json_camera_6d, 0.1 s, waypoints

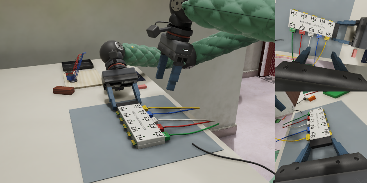R -35 37 799, 27 83 -49, -95 14 -28, 70. L 78 -32 726, -22 90 38, -31 -44 85, 69. Camera 362, -2 -92 -39
{"right": {"position": [-0.035, 0.037, 0.799], "rotation": [0.164, -0.538, -0.827, -0.950, 0.139, -0.280], "gripper": 0.070}, "left": {"position": [0.078, -0.032, 0.726], "rotation": [-0.925, -0.071, -0.374, -0.309, -0.435, 0.846], "gripper": 0.069}}

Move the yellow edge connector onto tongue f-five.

{"right": {"position": [-0.067, 0.039, 0.798], "rotation": [0.161, -0.542, -0.825, -0.952, 0.136, -0.275], "gripper": 0.060}, "left": {"position": [0.113, -0.042, 0.706], "rotation": [-0.868, -0.227, -0.442, -0.290, -0.491, 0.821], "gripper": 0.069}}
